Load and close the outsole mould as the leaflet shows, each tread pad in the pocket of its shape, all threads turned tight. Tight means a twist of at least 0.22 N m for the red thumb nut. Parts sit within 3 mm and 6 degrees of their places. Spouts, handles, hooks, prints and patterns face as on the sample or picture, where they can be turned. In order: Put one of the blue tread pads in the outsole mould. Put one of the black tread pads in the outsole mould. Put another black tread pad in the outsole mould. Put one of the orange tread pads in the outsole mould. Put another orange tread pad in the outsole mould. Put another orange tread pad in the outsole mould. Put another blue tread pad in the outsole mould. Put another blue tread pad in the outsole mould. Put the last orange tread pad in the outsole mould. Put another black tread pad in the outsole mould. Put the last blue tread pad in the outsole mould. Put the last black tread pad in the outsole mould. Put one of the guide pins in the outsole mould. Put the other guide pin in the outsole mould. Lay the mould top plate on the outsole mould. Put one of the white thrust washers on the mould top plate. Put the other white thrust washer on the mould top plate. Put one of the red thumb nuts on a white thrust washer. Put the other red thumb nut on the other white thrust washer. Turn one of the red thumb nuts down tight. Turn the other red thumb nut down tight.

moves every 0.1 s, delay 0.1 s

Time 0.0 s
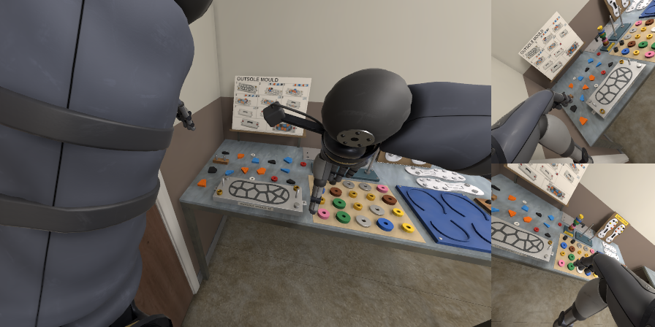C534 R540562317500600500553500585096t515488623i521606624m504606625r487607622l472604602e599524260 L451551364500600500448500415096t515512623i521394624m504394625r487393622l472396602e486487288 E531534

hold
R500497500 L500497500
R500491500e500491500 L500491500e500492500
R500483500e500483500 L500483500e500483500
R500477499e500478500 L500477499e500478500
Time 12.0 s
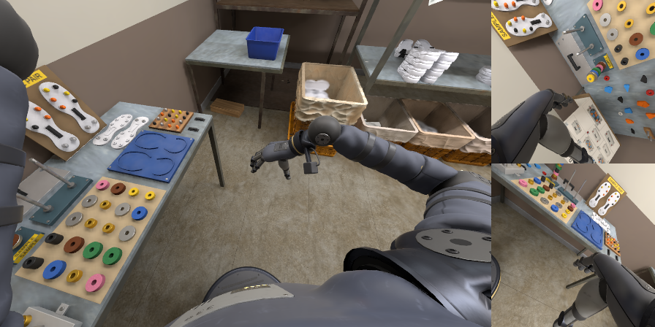C552 R522619332500600500404500527096t515488623i521606624m504606625r487607622l472604602e616584294 L332549281456542420545434440096t515512623i521394624m504394625r487393622l472396602e439512294 E486552

L485504501470503511500e498550519
L486504503470503511500e497552516
L488504503470504511500e499553512
L490503504470504511500e500557508
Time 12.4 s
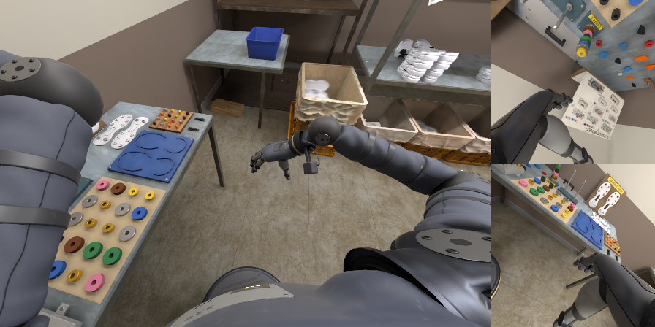C552 R522619332500600500404500527096t515488623i521606624m504606625r487607622l472604602e616584294 L325549281450502413554423467096t515512623i521394624m504394625r487393622l472396602e438533302 E486552

Re500503500 L492502505470504511500e497567504
R500499500 L493501507470504511500e494575498
L494501508470504511500e493576490
L496502509470504511500e491573483
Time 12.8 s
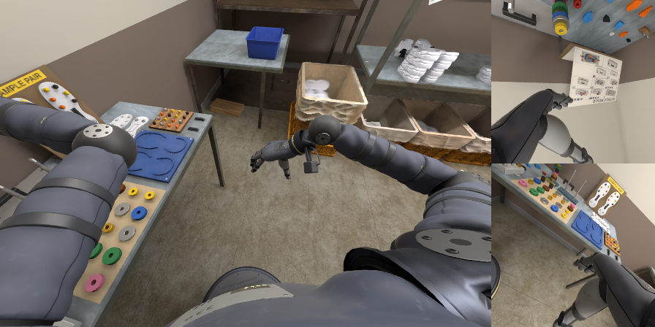C552 R522619332500600500404500527096t515488623i521606624m504606625r487607622l472604602e616584294 L321547285449452429568426502096t515512623i521394624m504394625r487393622l472396602e436560304 E486552

L498501510470505511500e490570476
L501499512470505511500e488566470
L504499514470505511500e485562463
L506499516470505511500e484556459
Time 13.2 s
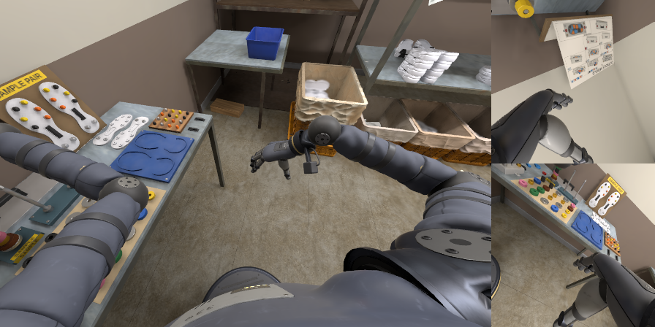C552 R522619332500600500404500527096t515488623i521606624m504606625r487607622l472604602e616584294 L321546291456419462579445525096t515512623i521394624m504394625r487393622l472396602e432590295 E486552

L508499517471505511500e486546460
L511499519471505511500
L514498521470505512500
L517499523470505512500
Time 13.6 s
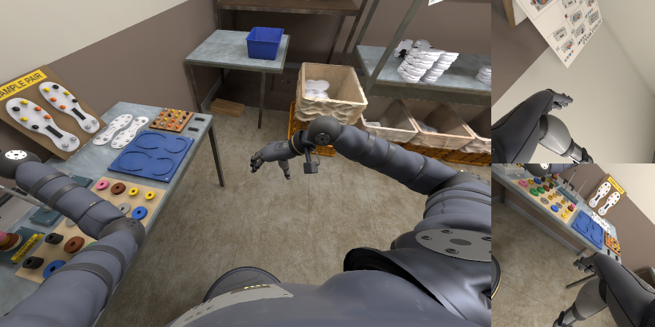C552 R522619332500600500404500527096t515488623i521606624m504606625r487607622l472604602e616584294 L326545301469405504589473537096t515512623i521394624m504394625r487393622l472396602e427610278 E486552

L519499524471505513500
L523499525471505513500
L526500525471505513500
L530501526472505513500
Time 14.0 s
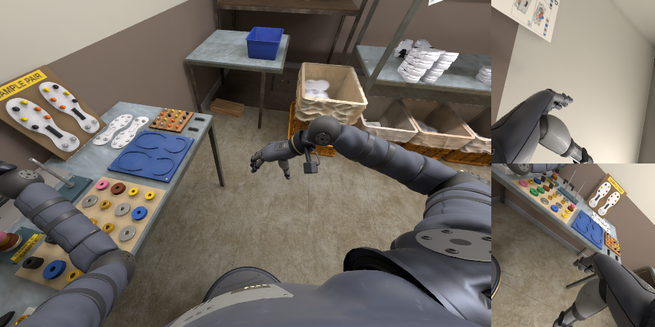C552 R522619332500600500404500527096t515488623i521606624m504606625r487607622l472604602e616584294 L336545314489412546594507535096t515512623i521394624m504394625r487393622l472396602e422621262 E486552

L534501527472505514500
L538503527472505515500
L541504526472505516500
L545506525472505516500
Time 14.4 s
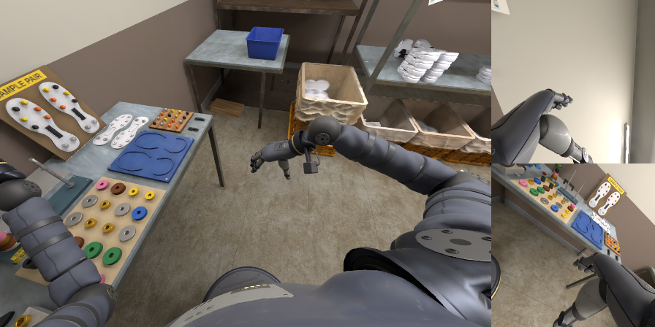C552 R522619332500600500404500527096t515488623i521606624m504606625r487607622l472604602e616584294 L352547327510438578591538518096t515512623i521394624m504394625r487393622l472396602e414626245 E486552

L548506524473504517500
L551507521473504517500
L554507519473503518500
L557508516474503519500
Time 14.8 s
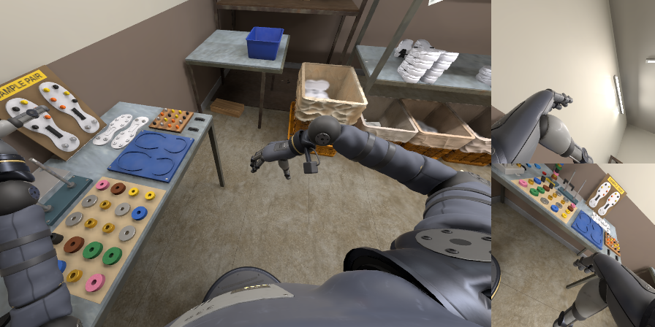C552 R522619332500600500404500527096t515488623i521606624m504606625r487607622l472604602e616584294 L374552337525479594579561493096t515512623i521394624m504394625r487393622l472396602e404624230 E486552

L558509513475503519500e466477486
L559511509474503518500
L559513507474502518500
L556517506473502516500
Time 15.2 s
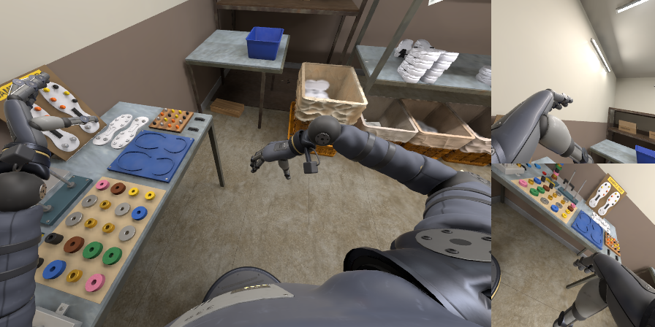C552 R522619332500600500404500527096t515488623i521606624m504606625r487607622l472604602e616584294 L396558342529517594562572468096t515512623i521394624m504394625r487393622l472396602e391615225 E486552

L551522507471502514500
L546527511470503511500
L542531515469504509500
L541532518469505508500
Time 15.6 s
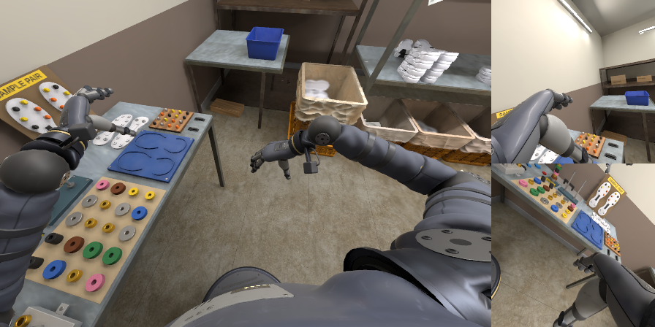C552 R522619332500600500404500527096t515488623i521606624m504606625r487607622l472604602e616584294 L421571345523564573544560434096t515512623i521394624m504394625r487393622l472396602e382604237 E486552

L541531519469506509500
L541529518469506509500
L539525516470506510500e524475559
L534520514473505512500e525472552
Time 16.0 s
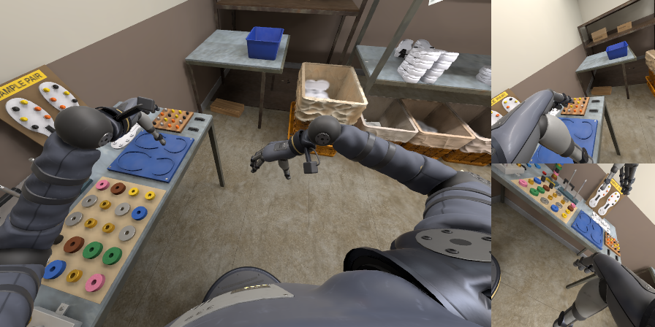C552 R522619332500600500404500527096t515488623i521606624m504606625r487607622l472604602e616584294 L438585352517592535531529410096t515512623i521394624m504394625r487393622l472396602e388596263 E486552

L528514511476504512500e528474545
L520509507482502510500
L513505504488501508500
L506502502494500504500
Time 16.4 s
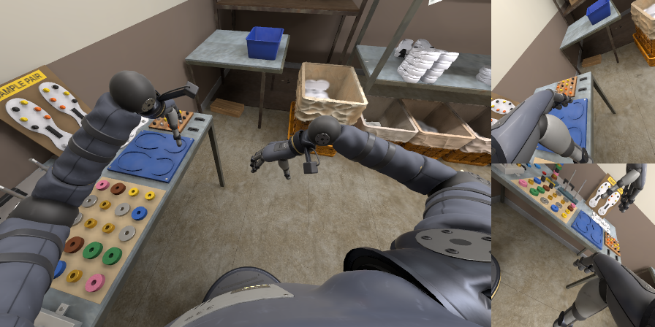C552 R522619332500600500404500527096t515488623i521606624m504606625r487607622l472604602e616584294 L448591354502600504524503403096t515512623i521394624m504394625r487393622l472396602e399586282 E486552

L501500500498500501500
hold
hold
hold
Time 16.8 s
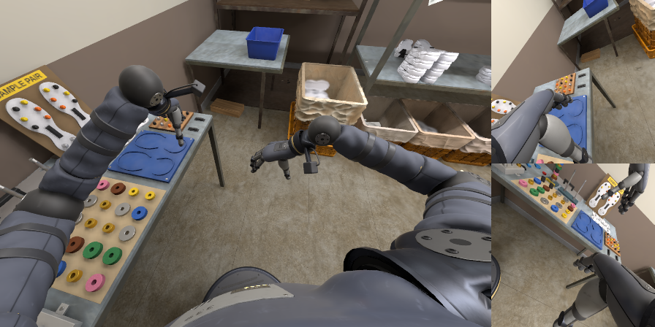C552 R522619332500600500404500527096t515488623i521606624m504606625r487607622l472604602e616584294 L449592355500600500524500403096t515512623i521394624m504394625r487393622l472396602e402584286 E486552

B501500503
B502500509
B504500516
B506500523
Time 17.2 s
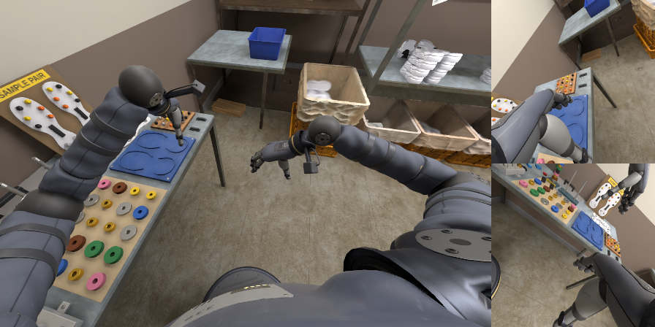C552 R522619332500600500404500527096t515488623i521606624m504606625r487607622l472604602e616584294 L449591355500600500524500403096t515512623i521394624m504394625r487393622l472396602e401584286 E486552

L498500500 B508500529
B509500535
R499500500 B511500540
B512501546
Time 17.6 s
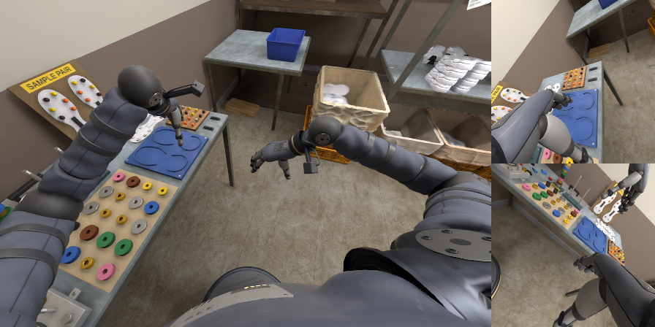C552 R522619332500600500404500527096t515488623i521606624m504606625r487607622l472604602e617584291 L449591355500600500524500403096t515512623i521394624m504394625r487393622l472396602e403584286 E486552

L499500500 B514501551
B515501556
B516501560
R499500500 B517501565
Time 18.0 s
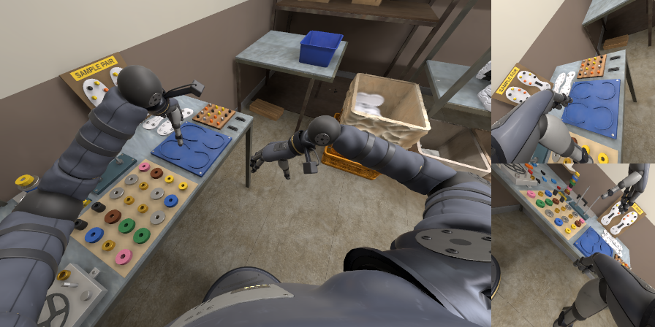C552 R521619332500600500404500527096t515488623i521606624m504606625r487607622l472604602e618584290 L449591355500600500524500403096t515512623i521394624m504394625r487393622l472396602e403584287 E486552

L499500499 B519501569
B520501573
B520502576
B521502579
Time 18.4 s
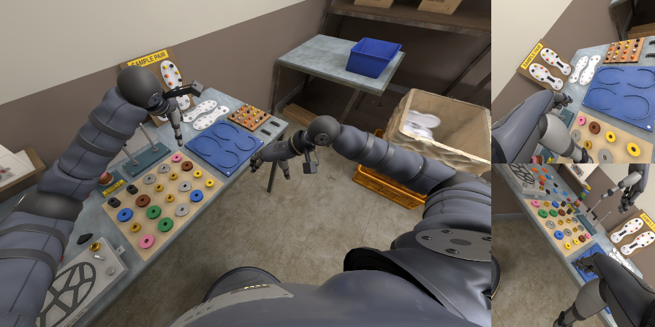C552 R521619332500600500404500527096t515488623i521606624m504606625r487607622l472604602e618584290 L448591354500600500524500403096t515512623i521394624m504394625r487393622l472396602e403584287 E486552

R499499499 B522502581
B522502582
R499500500 B523502584
B523502585
